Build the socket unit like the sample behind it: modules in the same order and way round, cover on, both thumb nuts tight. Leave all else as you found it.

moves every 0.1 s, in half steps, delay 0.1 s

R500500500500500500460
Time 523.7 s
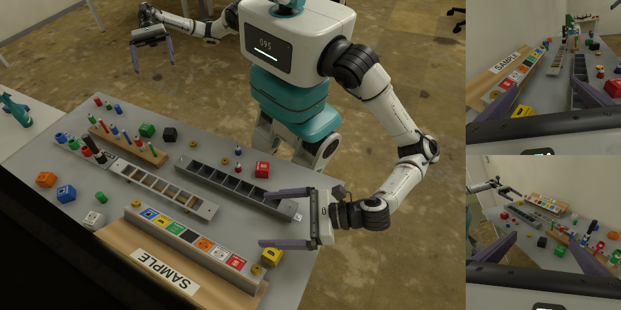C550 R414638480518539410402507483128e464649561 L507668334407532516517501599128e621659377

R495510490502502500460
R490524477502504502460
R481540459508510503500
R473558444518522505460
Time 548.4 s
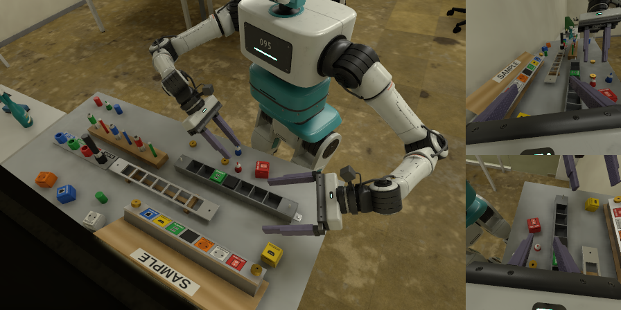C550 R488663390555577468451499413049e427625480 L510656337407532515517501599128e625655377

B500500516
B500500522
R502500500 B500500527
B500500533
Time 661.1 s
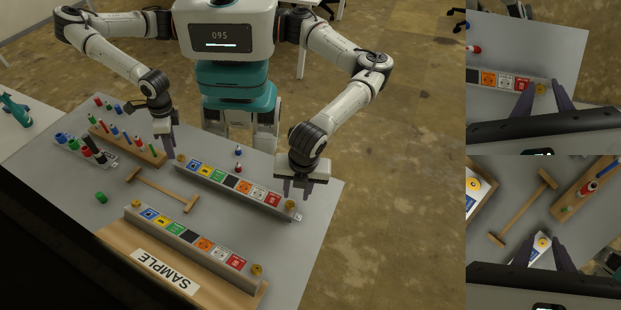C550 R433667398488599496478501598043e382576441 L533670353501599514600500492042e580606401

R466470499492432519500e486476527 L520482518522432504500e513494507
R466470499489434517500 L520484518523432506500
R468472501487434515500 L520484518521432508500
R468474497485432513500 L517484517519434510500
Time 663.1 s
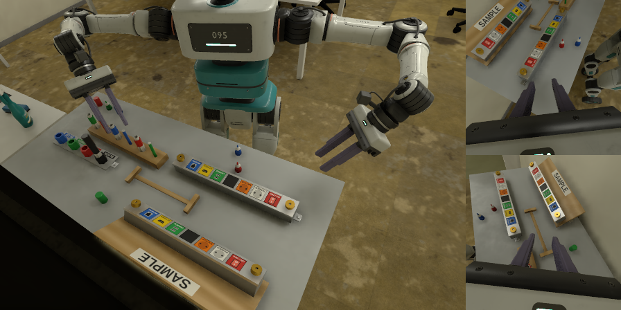C550 R401638398535576446416500445043e351601503 L550656369436577496495500600041e618607443

hold
hold
hold
hold
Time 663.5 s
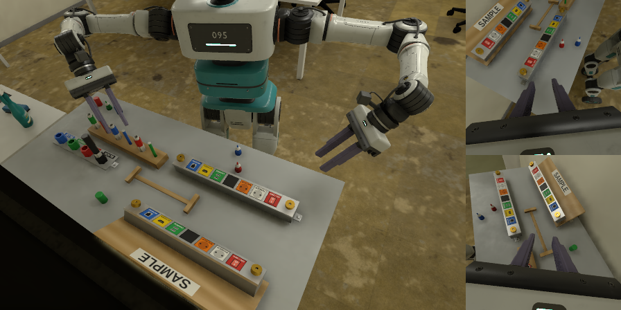C550 R402638398535576446416500445043e351601503 L550656369436577496495500600041e618607442

hold
hold
hold
hold
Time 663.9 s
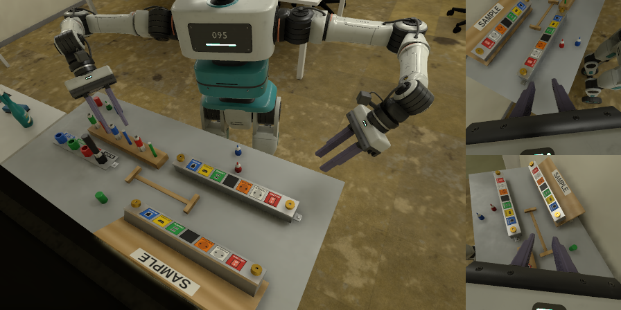C550 R402638398535576446416500445043e351601503 L550656369436577496495500600041e618607442

done
